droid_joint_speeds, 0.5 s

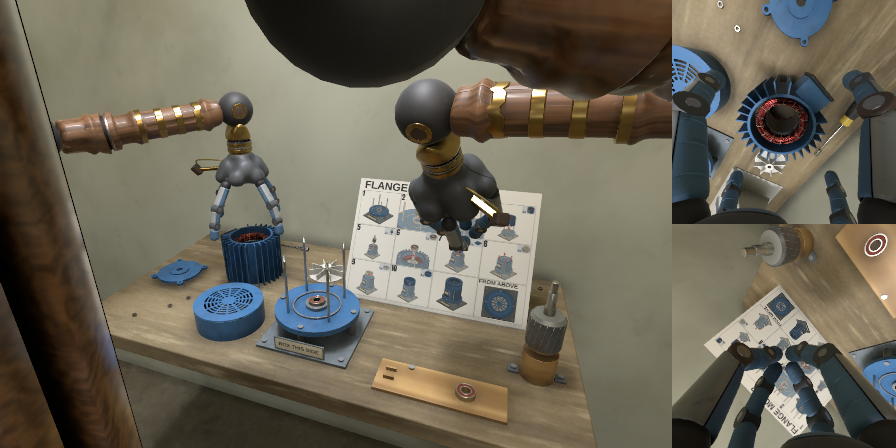R joints 64 82 -109 144 34 -93 -8, 568 -271 266, 57 -18 -80, 5 98 -19, 13, tips 0 -16 179, 17 0 179, 0 16 179, -17 0 179. L joints 51 64 -86 96 65 -96 -61, 701 284 161, -1 0 -100, 22 98 0, 195, tips 0 110 179, 110 0 179, 0 -110 179, -110 0 179. Torso joints 417. Base. Camera -138 -316 569, 85 35 -39, 37 -93 -2

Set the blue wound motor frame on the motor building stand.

[0.61, 0.18, -0.35, 0.03, -0.83, 0.49, -0.09, 0.93, 0.000, 0.000, 0.000, 0.000, 0.000, 0.000, 0.000, 0.000, 0.000, 0.000, 0.000, 0.000, -0.02, 0.00, 0.00, -0.03, 0.01, 0.00, -0.02, 0.00, 0.000, 0.000, 0.000, 0.000, 0.000, 0.000, 0.000, 0.000, 0.000, 0.000, 0.000, 0.000, -0.001, 0.000, 0.000, 0.000]
